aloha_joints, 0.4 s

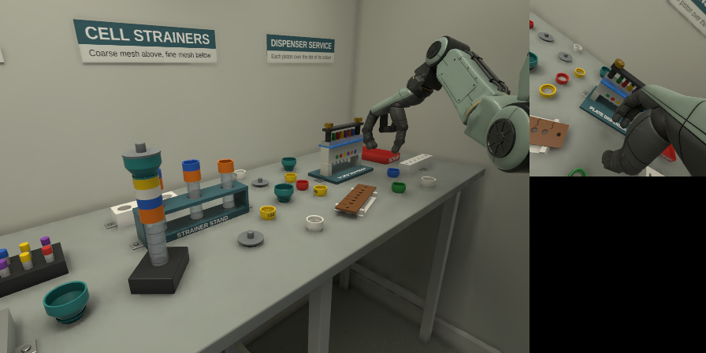R joints 19 3 115 24 -90 -36, 544 -53 121, -1 1 -100, 92 39 0, 54, tips 20 20 148, 31 93 150, 8 93 150, -14 48 80. Torso joints 712. Base. Camera -181 452 320, 92 -20 -33, -22 -98 -3
[0.326, 0.059, 2.005, 0.421, -1.562, -0.622, 0.47, 0.020, 0.020, 0.148, 0.031, 0.093, 0.150, 0.008, 0.093, 0.150, -0.014, 0.048, 0.080, 0.712, 0.000, 0.000, 0.000]

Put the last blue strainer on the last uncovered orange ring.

[0.415, 0.145, 1.753, 0.397, -1.386, -0.655, 0.47, 0.020, 0.019, 0.148, 0.031, 0.093, 0.150, 0.008, 0.093, 0.150, -0.014, 0.048, 0.080, 0.712, 0.000, 0.000, 0.000]
